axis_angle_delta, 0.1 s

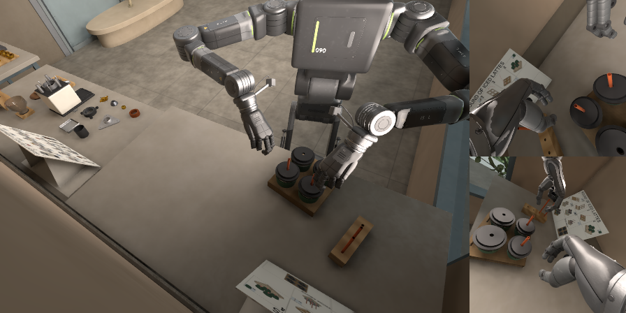R 430 -175 212, 1 0 -100, 70 71 1, 22, tips 15 28 125, 24 65 125, 6 66 125, -10 40 66, -21 39 60. L 517 38 201, 3 1 -100, -79 61 -2, 26, tips 15 -26 124, 23 -67 125, 6 -67 125, -10 -40 66, -22 -39 60. Base. Camera 967 -59 847, -58 -24 -78, -28 96 -9

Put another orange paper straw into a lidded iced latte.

right position: 0.0 0.0 0.0; gripper: 2.2; thumb: 0.0 0.0 0.0; index: 0.0 0.0 0.0; middle: 0.0 0.0 0.0; little: 0.0 0.0 0.0
left position: 5.2 3.3 0.2; rotation: -0.06 0.06 1.00 9.1; gripper: 2.6; thumb: 0.0 0.0 0.0; index: 0.0 0.0 0.0; middle: 0.0 0.0 0.0; little: 0.0 0.0 0.0
base: 0.0 0.0 0.0
